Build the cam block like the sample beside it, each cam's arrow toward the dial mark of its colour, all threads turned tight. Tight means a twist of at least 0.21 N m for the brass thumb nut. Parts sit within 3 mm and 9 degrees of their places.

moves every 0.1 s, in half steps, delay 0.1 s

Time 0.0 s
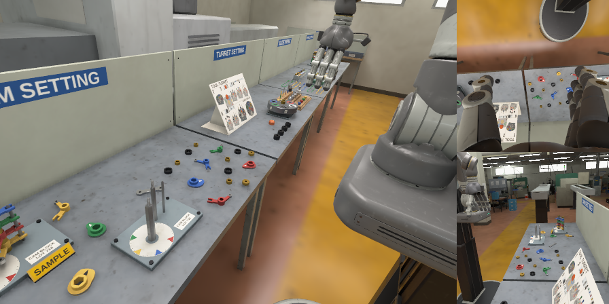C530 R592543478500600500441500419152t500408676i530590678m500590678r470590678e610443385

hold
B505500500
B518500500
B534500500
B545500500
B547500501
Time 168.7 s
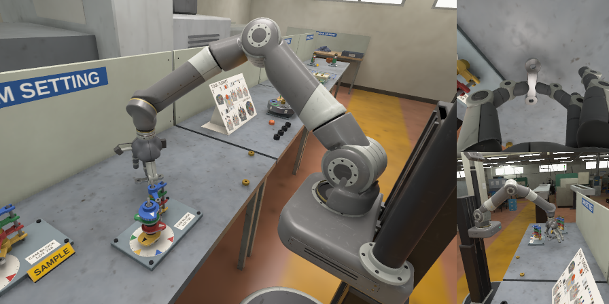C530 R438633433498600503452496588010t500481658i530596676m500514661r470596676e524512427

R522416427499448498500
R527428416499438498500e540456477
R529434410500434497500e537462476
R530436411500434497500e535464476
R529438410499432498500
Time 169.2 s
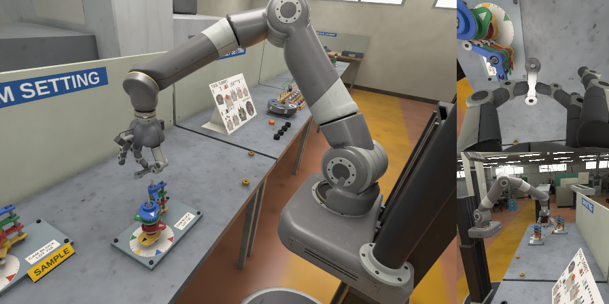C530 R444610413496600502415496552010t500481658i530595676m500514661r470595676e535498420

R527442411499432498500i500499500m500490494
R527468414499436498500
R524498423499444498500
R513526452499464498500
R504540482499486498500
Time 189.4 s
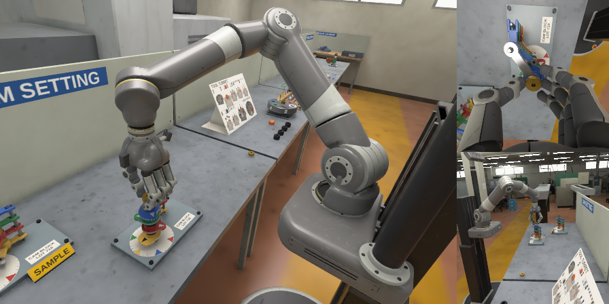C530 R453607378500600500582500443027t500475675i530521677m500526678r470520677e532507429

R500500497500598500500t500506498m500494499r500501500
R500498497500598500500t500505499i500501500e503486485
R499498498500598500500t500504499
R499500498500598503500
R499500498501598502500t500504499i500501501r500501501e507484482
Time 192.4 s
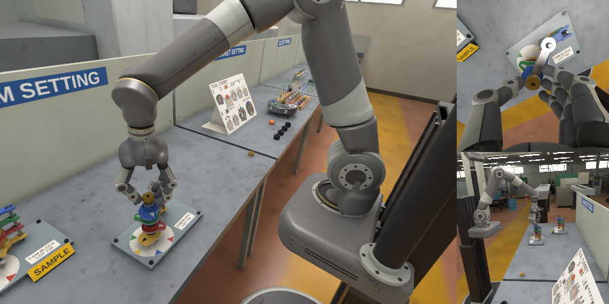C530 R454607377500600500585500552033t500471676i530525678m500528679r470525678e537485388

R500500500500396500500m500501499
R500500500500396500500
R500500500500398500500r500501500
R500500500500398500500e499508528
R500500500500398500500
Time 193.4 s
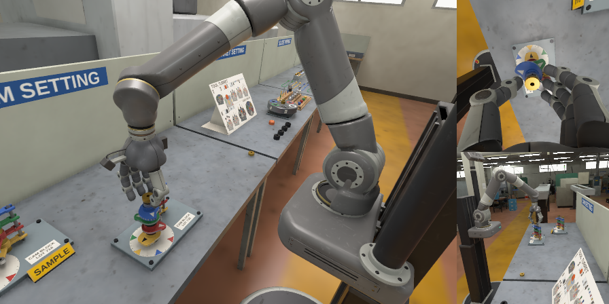C530 R453607377499600500419499559039t500468676i530529678m500530678r470529678e536488401

R501500502502398499500
R502500499502398499500
R499500498500398500500e493516533
R500500500499398498500
R501500502499398498500e494522538
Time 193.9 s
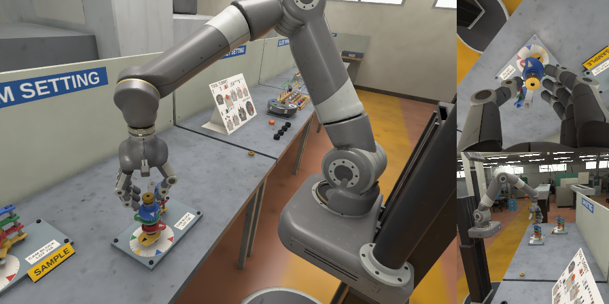C530 R453607377499600500406500465039t500468676i530529678m500530678r470529678e535492410

R502500499500398500500e495526539
R500500500501398502500
R500500500500398500500
R500500500502398499500e492520526
R498500501502398499500
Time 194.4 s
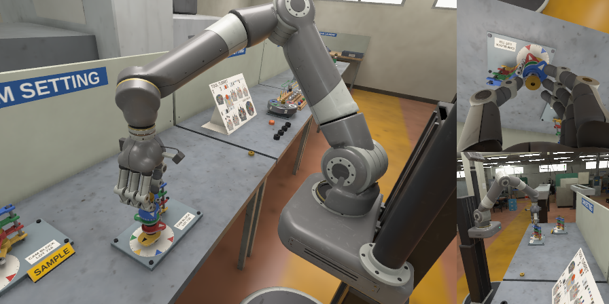C530 R454606377500600500478500403039t500468676i530529678m500530678r470529678e534498419

R500500500500400500500
R502500499500402500500
R503500500500402500500e494520522
R500500500500402500500
R498502501500402500500t500506500i500496500m500495500r500495500
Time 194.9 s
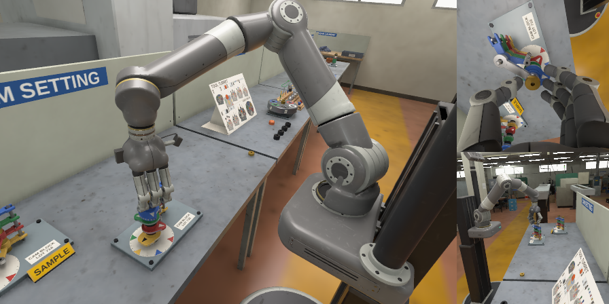C530 R454606377500600500567500426039t500468676i530529678m500530678r470529678e533503425

R500500500500402500500e494522522
R502500499500410500500t500506500i500496500m500495500e489544541
R501500502500444500500t500502499i500501500m500499500r500500501e490540536
Rt500504499i500499500m500499500r500499500
Rt500508497i500498499m500496499r500497499
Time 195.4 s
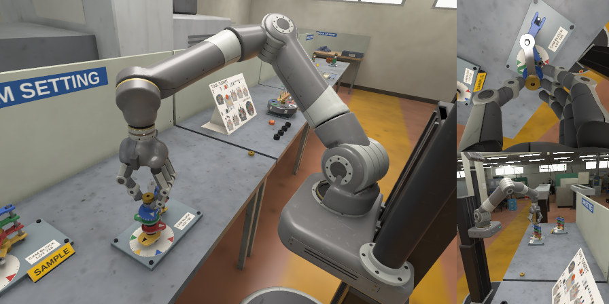C530 R454607378500600500600500497030t500473676i530526678m500526678r470525678e531511433

Rt500510497i500496499m500495498r500495498
R500500500500506500500
R502500499500542500500t500509497i500497499m500494498
R502500499500580500500i500498500e502492493
R502500499500596500500t500507498
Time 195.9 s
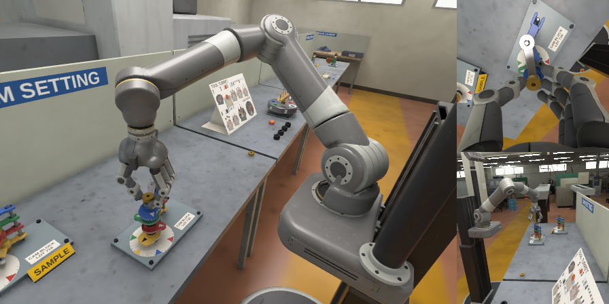C530 R453607377500600500599500485028t500475675i530523677m500526678r470521677e531511433

R502498499500598500500
R503498498500598500500e504486489
R502500499500598500500t500506498
R502500499500598500500i500501500m500494499
R500498497500598500500t500505499r500500501e505486486
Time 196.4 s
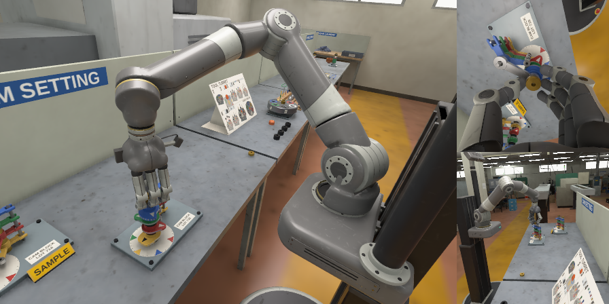C530 R454607378500600500547500412028t500475676i530522677m500526678r470521677e532507430

R499498498500596500500
R499498498500596500500e505486486
R499500498501596502500m500495499r500501500
R499500498500598500500t500505499m500496499
R499498498498600501500t500504499i500501501m500497499e505484484
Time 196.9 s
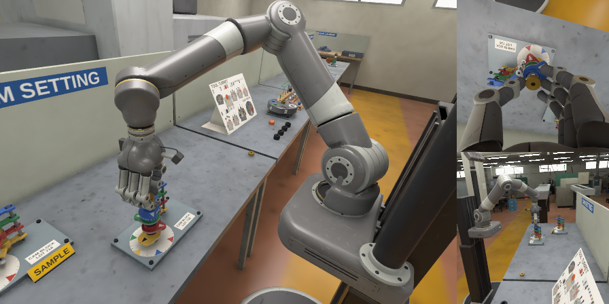C530 R454607377500600501458501409028t500474676i530522677m500525678r470521677e533503425

R500500500498602501500r500501500
R500500500500602500500t500504498
R499500498500602500500t500503499i500501500r500501500e508458438
R499500498500602500500
R500498500501600502500t500505499i500500499
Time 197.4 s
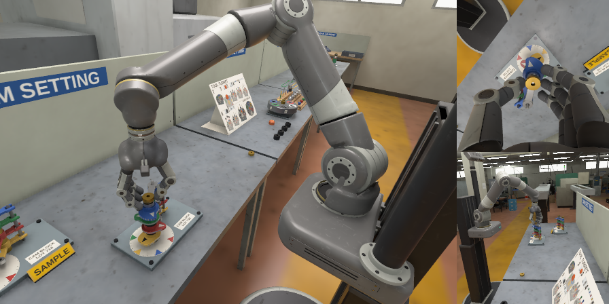C530 R454607377500600500401500484028t500474676i530524678m500525678r470523677e534496416

R498500501500602503500t500506498i500499500m500496499r500499500
R498498501498606501500t500507498i500499500
R498498501500606500500i500499500
R498500501500606500500m500495499r500499500
R500500503500606500500
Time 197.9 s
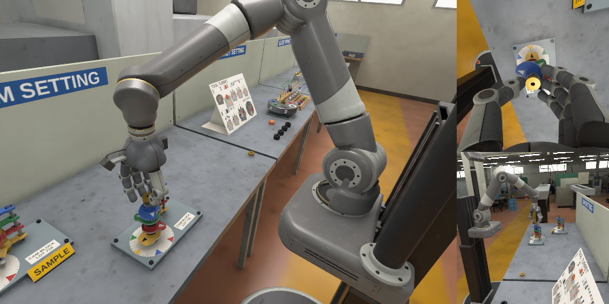C530 R454607377500600500433500574028t500474676i530523678m500525678r470522677e536490405

R500498503500606500500t500506498e503490475
R500498503501606502500
R500500503501608502500t500505499m500496499
R501500502500606500500r500501500
R501500502500604500500e501496482
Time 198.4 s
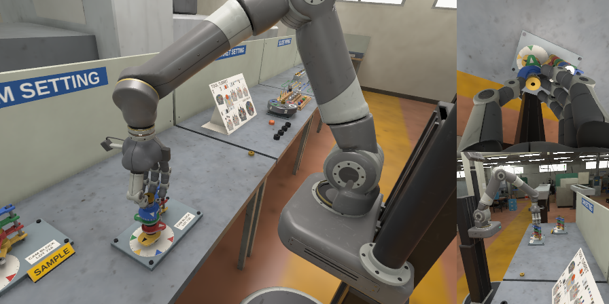C530 R454607377500600500528500596028t500474676i530523677m500525678r470522677e536487396

R500498503500602500500t500503499m500498499
R501498502500600500500t500501500m500499500r500499500
R501500502500582500500t500499500i500501500m500501500r500501500
R501500502500508500500t500497500i500503500m500502500r500502500
R501500502500432500500t500496500i500505500m500504500r500504500
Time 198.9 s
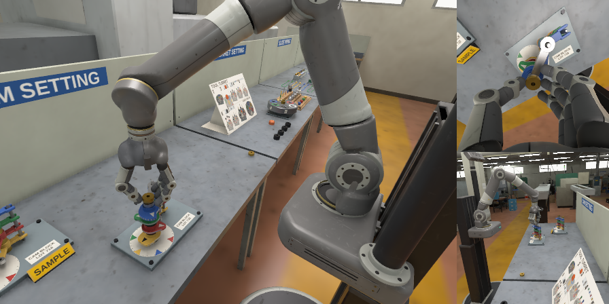C530 R453607377500600500593500536030t500473676i530523677m500526679r470522677e537485391

R501500502500402500500t500496500m500505500r500505500e500506526
R500500500500398500500m500503500
R500500500500396500500i500502500r500503500
R500500500500394500500t500499499m500499499r500502500
R502500499500394500500e498510530
